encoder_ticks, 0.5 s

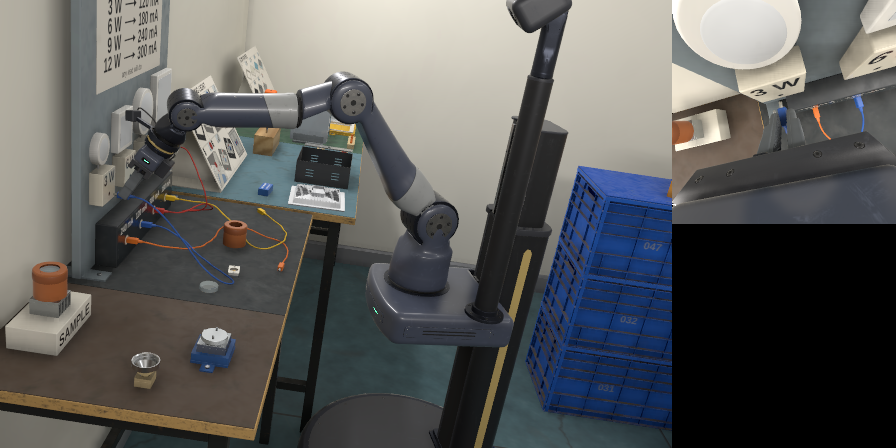R joints -7 47 46 -12 58 23, 749 51 185, 50 -11 -86, -20 -98 0, 11. Torso joints 403. Base. Camera 595 1465 704, -19 -91 -36, -98 16 13
1965,2586,2572,1916,2705,2306,11,403,0,0,2048

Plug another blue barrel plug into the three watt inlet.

1971,2611,2530,1921,2720,2295,0,403,0,0,2048
